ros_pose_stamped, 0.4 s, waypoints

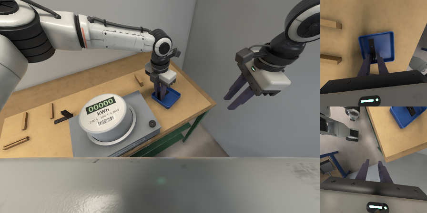R 373 -268 141, 0 0 -100, 100 -1 0, 35. L 484 -1 43, 0 0 -100, -66 -75 0, 23. Base. Head 0 57. Camera 140 0 475, 54 0 -84, 0 -100 0
right_pose: {position: {x: 0.3734, y: -0.2678, z: 0.1413}, orientation: {x: 0.709, y: 0.705, z: 0.002, w: 0.001}}
right_gripper: {position: 0.0345}
left_pose: {position: {x: 0.4841, y: -0.0009, z: 0.0430}, orientation: {x: 0.936, y: -0.352, z: 0.000, w: 0.001}}
left_gripper: {position: 0.0228}
base: {forward: 0.0000, left: 0.0000, turn_left: 0.000}
head: {pan: -0.001, tilt: 1.002}

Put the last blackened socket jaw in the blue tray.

right_pose: {position: {x: 0.3733, y: -0.2678, z: 0.1414}, orientation: {x: 0.709, y: 0.705, z: 0.003, w: 0.001}}
left_pose: {position: {x: 0.4810, y: 0.0138, z: 0.0918}, orientation: {x: 0.936, y: -0.351, z: 0.003, w: 0.002}}
left_gripper: {position: 0.0278}
head: {pan: -0.002, tilt: 1.000}
